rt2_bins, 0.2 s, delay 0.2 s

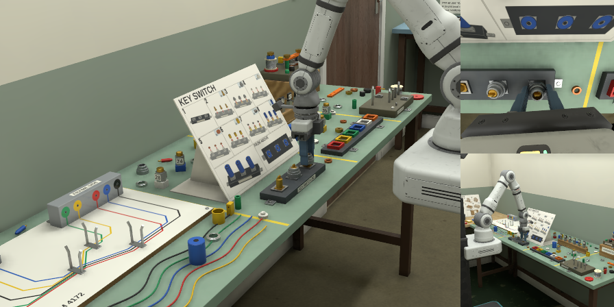R 457 77 46, -2 0 -100, 15 -99 -1, 36. Base. Camera -341 1507 683, 56 -75 -35, -81 -58 -6

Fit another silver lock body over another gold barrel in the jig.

0 128 128 127 128 128 128 190 128 128 128
